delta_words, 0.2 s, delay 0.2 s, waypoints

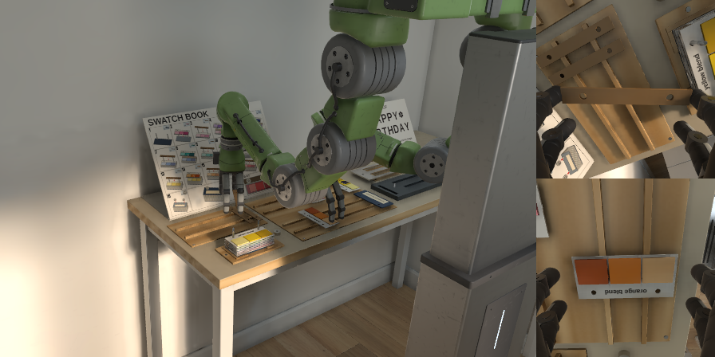R 176 667 1388, 0 100 0, 61 0 -79, 125, tips 18 -70 146, 18 70 147, -18 70 147, -18 -70 147. L -75 621 1323, 0 100 1, 17 1 -99, 116, tips 18 67 147, 18 -65 146, -18 -60 148, -18 59 148. Base. Camera 711, 2 39 92, 100 -4 0

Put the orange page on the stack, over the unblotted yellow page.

R right 0 tipaway 0 close 1i500500500m500500500r500501500 L right 14 near 28 tipnear 1 cw 24 close 15t500495501i500508501m500501500r500499500 B500500500
